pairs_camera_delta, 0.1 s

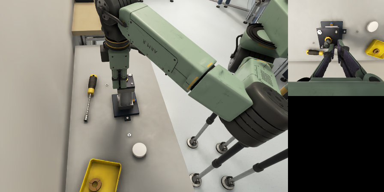R -82 -47 566, -8 62 78, 18 78 -60, 8. Base. Camera 584, 8 -62 -78

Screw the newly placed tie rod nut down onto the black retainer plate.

position x=+1 y=+0 z=+0 rotation rx=-2.3 ry=+17.7 rz=+22.2 grip=-1 | base forward=+0 left=+0 turn_left=+0.0
